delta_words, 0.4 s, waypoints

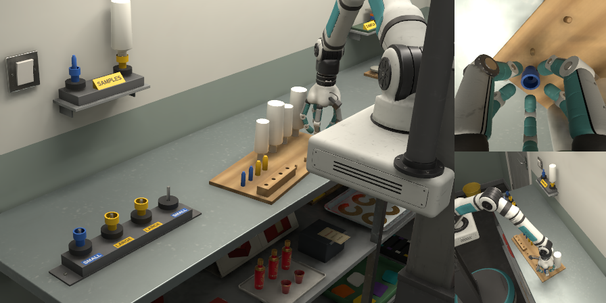R 317 809 1908, 0 100 0, -77 0 64, 43, tips 0 -30 146, 28 -9 147, 17 23 146, -17 24 147, -28 -9 146. Base. Camera 865, 2 42 91, 100 -4 0

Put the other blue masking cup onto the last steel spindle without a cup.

R left 1 down 13 tipaway 0 close 15t500509500i492503500m496494500r505494500l507502500
